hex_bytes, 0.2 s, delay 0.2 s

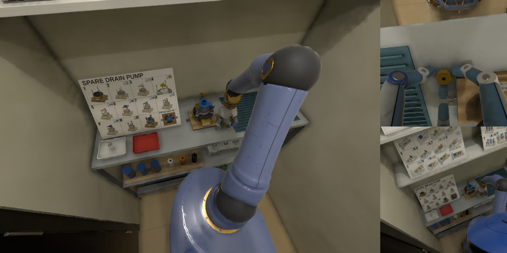R 186 653 481, 0 100 0, -92 0 39, 35, tips 0 -25 146, 22 12 146, -22 13 147. Base. Head -11 55. Camera 674, 0 82 58, 100 0 0

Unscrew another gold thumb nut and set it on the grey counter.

8007FF70F8008018ABBF9800800800800800800800800800800800800800800
